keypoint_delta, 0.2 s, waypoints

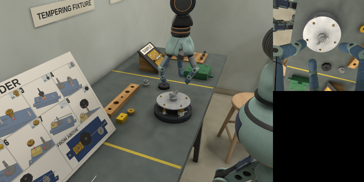R 130 357 722, 0 100 0, -81 0 58, 59, tips 0 -35 146, 33 35 145, -29 1 142. Base. Camera 1357, -2 49 87, 100 4 0

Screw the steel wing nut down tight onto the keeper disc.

R512460498499500504504501495t500499500i497483501m498514504 B500500500
